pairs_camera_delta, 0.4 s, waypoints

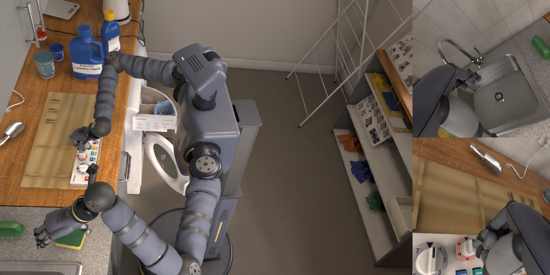R -523 52 1655, -14 64 75, -88 -42 20, 0, tips 21 44 80, 18 46 123, 6 44 74, -10 40 66, -23 39 60. L -383 259 1075, -13 64 76, 98 -5 21, 96, tips 15 12 123, 21 -106 124, 4 -106 125, -13 -107 122, -28 -104 102. Base. Camera 1431, 13 -64 -76

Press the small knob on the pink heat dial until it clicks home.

R: position x=+4 y=-8 z=-10 rotation rx=+0.3 ry=+0.4 rz=-0.5 thumb thumb_x=+0 thumb_y=+0 thumb_z=+0 index index_x=+0 index_y=+3 index_z=+2 middle middle_x=+0 middle_y=+0 middle_z=+0 ring ring_x=+0 ring_y=+0 ring_z=+0 little little_x=+0 little_y=+0 little_z=+0 | L: position x=-1 y=+0 z=-1 | base forward=+0 left=+0 turn_left=+0.0
